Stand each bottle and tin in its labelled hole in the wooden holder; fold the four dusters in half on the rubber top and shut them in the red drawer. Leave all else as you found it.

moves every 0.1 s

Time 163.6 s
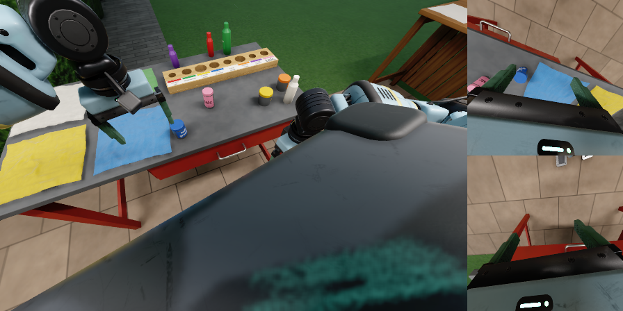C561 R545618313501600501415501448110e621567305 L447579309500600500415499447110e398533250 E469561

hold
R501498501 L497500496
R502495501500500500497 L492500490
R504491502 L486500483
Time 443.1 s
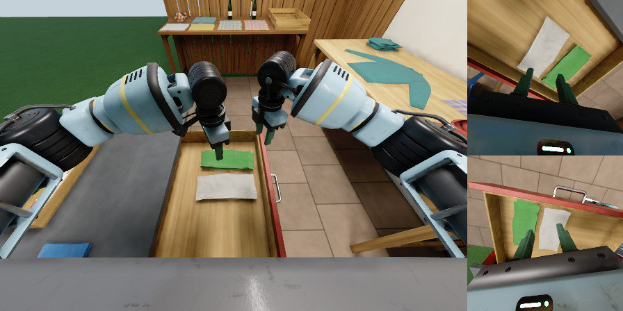C552 R525596344500600501542501409045e586557297 L487597327500600501458499591046e416553297 E500552

R503492508e496488503 L504491504
R501496503500499500500 L502496502499499500500
hold
L500501500500500500500
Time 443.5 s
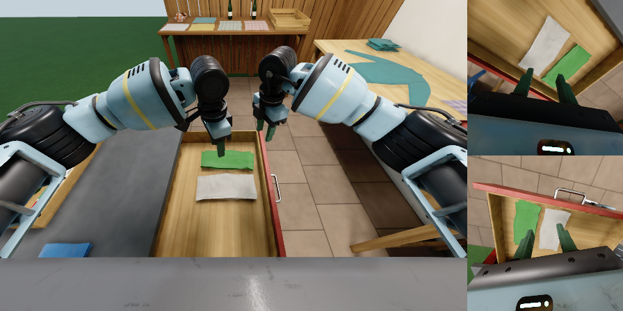C552 R526595346500600500543500410045e585554297 L488595328500600500457500590046e418552297 E500552

hold
B500500502
B499500507
B499501515
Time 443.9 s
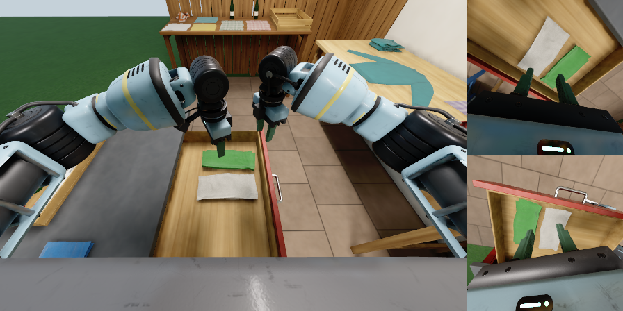C552 R526595346500600500543500410045e585554297 L488595328500600500457500590046e418552297 E500552

R500500500 B499501523
B498501531
B497501539
B497502546
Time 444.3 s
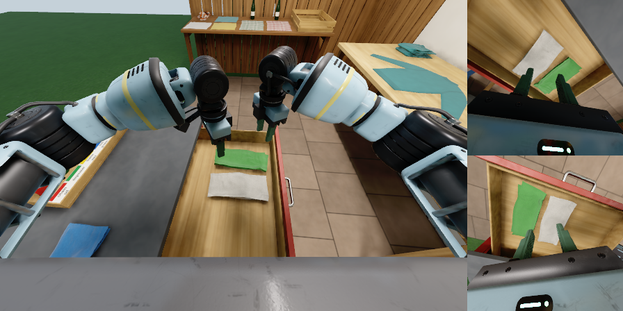C552 R526595346500600500543500410045e585554297 L488595328500600500457500590046e418552297 E500552

B497502552
B496502558
B495502562
B495502567
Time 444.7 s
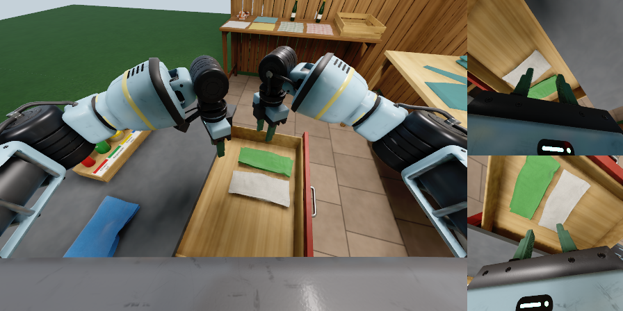C552 R526595346500600500543500410045e585554297 L488595328500600500457500590046e418552297 E500552

B495503572
B495503576
B495503578
B495502581
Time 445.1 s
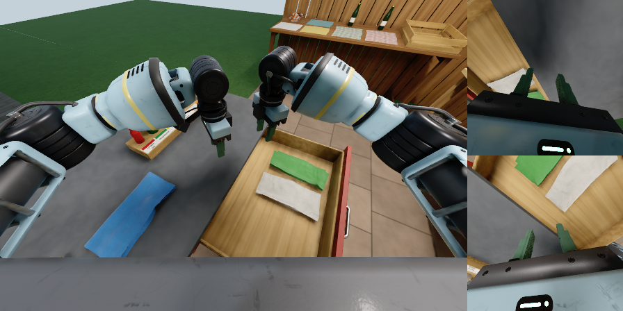C552 R526595346500600500543500410045e588554295 L488595328500600500457500590046e421552300 E500552

B494502581
B494503582
B495503581
B495503579
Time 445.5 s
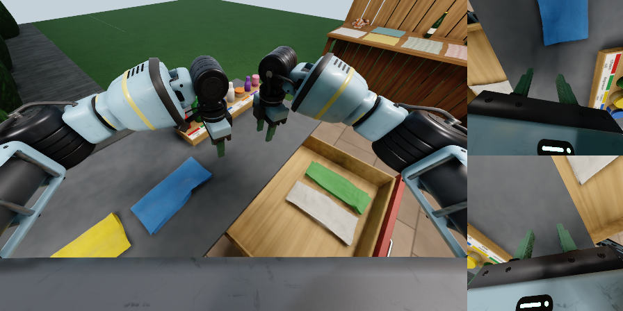C552 R526595346500600500543500410045e588554295 L488595328500600500457500590046e421552300 E500552

B495503578
B495502575
R500500500500500500500 B495502572
B495503567
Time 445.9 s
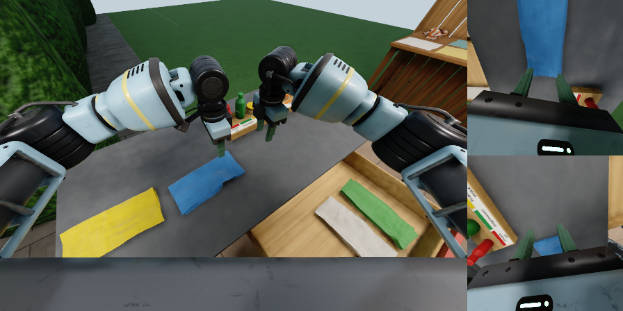C552 R526595346500600500543500410045e587554296 L488595328500600500457500590046e420552300 E500552

L500500500 B496503563
B496502557
B496501550
B497501544
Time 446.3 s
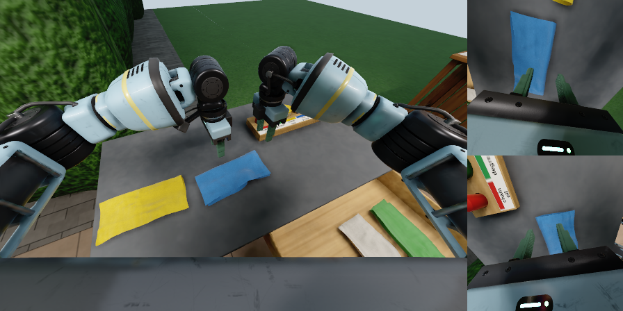C552 R526595346500600500543500410045e586554296 L488595328500600500457500590046e419552299 E500552

B498501537
B498501530
B498501522
B499501514
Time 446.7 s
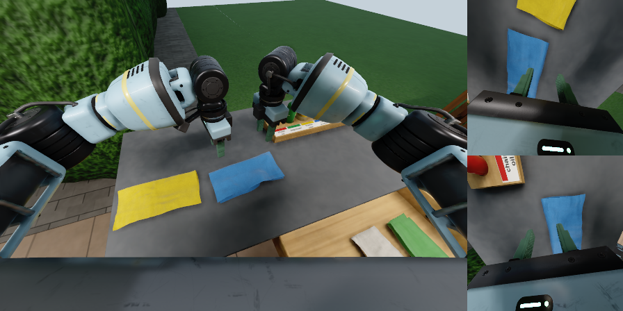C552 R526595346500600500543500410045e585554297 L488595328500600500457500590046e418552297 E500552

B500501506
hold
hold
hold
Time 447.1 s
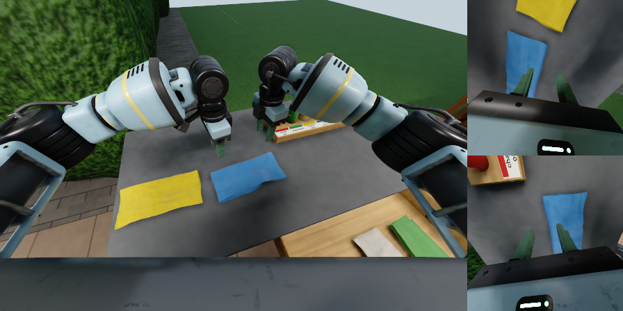C552 R526595346500600500543500410045e585554297 L488595328500600500457500590046e418552297 E500552

hold
hold
R501505500 L501505499
R502511499499500499500 L502511499499500499500
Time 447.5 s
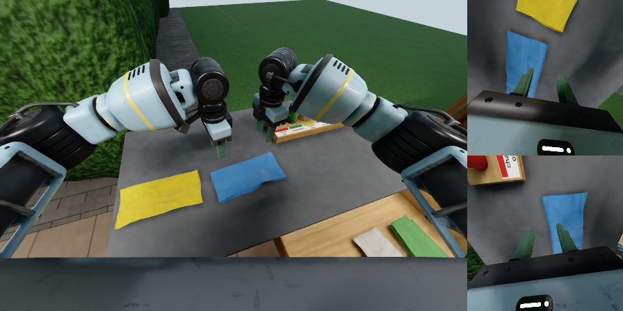C552 R526597346500600500543500410045e585555297 L488597327500600500457500590046e418552297 E500552

R502518498498500499500 L502519498498500499500
R502522498497500499500 L502523497498499499500
R503526497497499499500 L503527497497499499500
R504529497498499499500 L504530497497499499500
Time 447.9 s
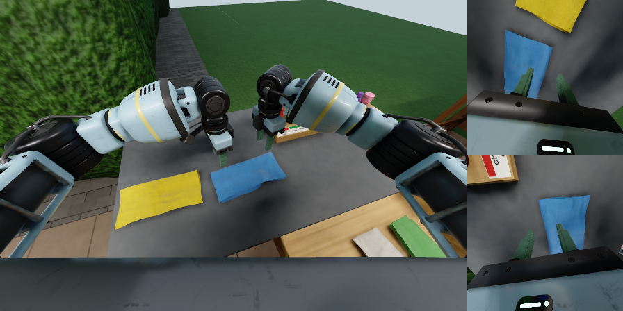C552 R527605345502600496544496410045e585559297 L489606326502600496457504590046e418558296 E500552

R504531498498500499500 L504531497498500499500
R502529498498500499500 L503529497499500499500
R501526498 L501526498
R500521500 L500522500
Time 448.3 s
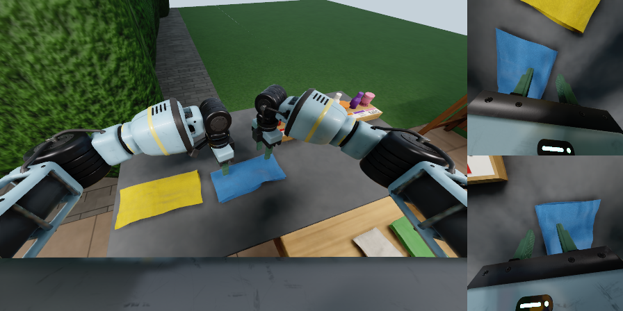C552 R528619344503600494544493410045e584565295 L491620325503600494456507590046e419565295 E500552

R500515501 L500517500
R500511500 L500512500e500502499
hold
R500502500
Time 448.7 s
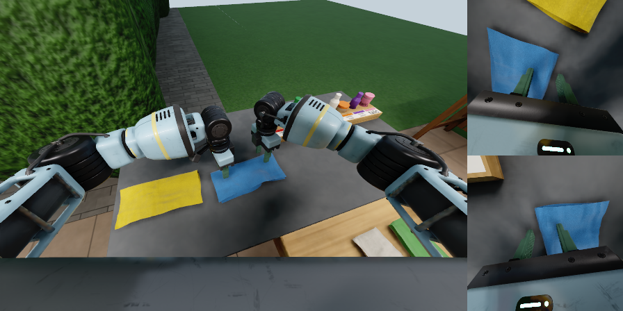C552 R528623344503600494544493410045e583567295 L491624325503600494456506590046e419567294 E500552

hold
R500500500 L500500500499500500500
hold
hold
hold
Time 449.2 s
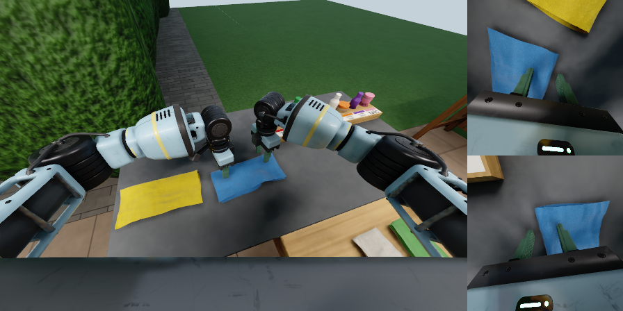C552 R528624344503600494544493410045e583567295 L491624325503600493456507590046e420567294 E500552

R500501500 L500502500
R500502500 L500503500
R501503500 L500503500
R500503500 L500502500
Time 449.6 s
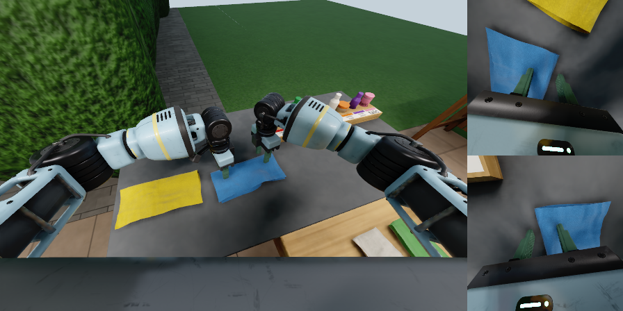C552 R529625344503600494544493410045e583568295 L491625325503600493456507590046e420568294 E500552

R500503500 L500503500
R500503499 L500503500
L500504499
hold
